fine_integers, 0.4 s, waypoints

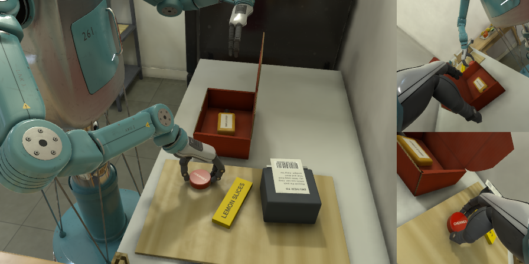R 432 -163 29, 0 -1 -100, 96 26 0, 52, tips 15 12 125, 21 79 125, 4 79 125. L 465 256 197, 0 -24 -97, 0 97 -24, 96, tips 15 12 123, 21 -106 124, 4 -106 125. Base. Camera 549 -770 675, -15 76 -63, 98 19 -1
43177,-16254,2902,19057,24936,-80,5205,1528,1202,12455,2119,7908,12524,407,7906,12540,46483,25641,19698,-73,31147,-3820,9600,1506,1208,12266,2076,-10593,12412,404,-10614,12547,0,0,0

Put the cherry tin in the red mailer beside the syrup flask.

43182,-16252,4950,19056,24935,-75,3705,1541,2193,12369,2115,7117,12426,407,7311,12448,46481,25642,19701,-73,31148,-3819,9554,1513,1181,12326,2080,-10571,12394,411,-10637,12543,0,-3,0
